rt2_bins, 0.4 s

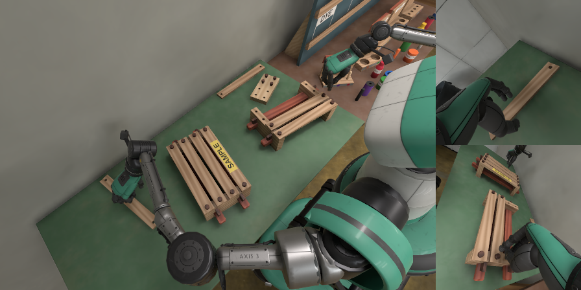R 368 -318 154, 0 -1 -100, 54 84 -1, 0, tips 16 50 117, 28 52 126, 5 41 120, -10 42 60, -22 41 54. L 596 468 73, 0 0 -100, -10 -99 0, 48, tips 15 -15 124, 24 -78 126, 6 -78 125, -10 -40 66, -21 -39 60. Base. Camera 157 421 828, 41 -32 -85, -69 -72 -6

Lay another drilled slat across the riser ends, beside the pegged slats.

0 128 128 128 128 128 128 255 128 128 128 128 128 128 128 128 128 128 128 128 128 128 128 143 150 114 126 129 175 128 128 128 128 128 128 128 128 128 128 128 128 128 128 128 128 128 128 128
